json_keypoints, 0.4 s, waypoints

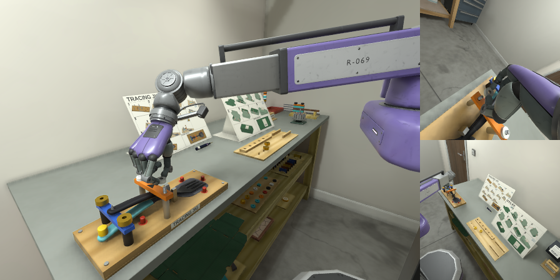R 569 359 120, 0 -1 -100, -12 99 -1, 2, tips 18 31 104, 18 63 105, 7 34 79, -8 29 71, -17 31 63. Base. Camera 282 664 358, 43 -84 -32, -89 -46 -1
{"arm": {"points": [568.8, 359.9, 239.9, 570.0, 348.2, 119.9, 567.3, 369.9, 119.8], "thumb": [17.6, 31.5, 103.9], "index": [18.2, 62.8, 104.8], "middle": [6.8, 33.8, 78.9], "ring": [-8.4, 29.3, 71.5], "little": [-17.3, 31.1, 63.3]}, "base": [0.0, 0.0, 0.000]}

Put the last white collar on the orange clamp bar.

{"arm": {"points": [569.7, 359.9, 230.5, 571.3, 350.2, 110.5, 568.8, 370.1, 110.5], "thumb": [17.4, 32.8, 102.8], "index": [18.5, 60.7, 103.9], "middle": [6.7, 33.4, 79.7], "ring": [-8.6, 29.3, 70.8], "little": [-16.7, 31.3, 64.3]}, "base": [-0.1, 0.1, 0.001]}
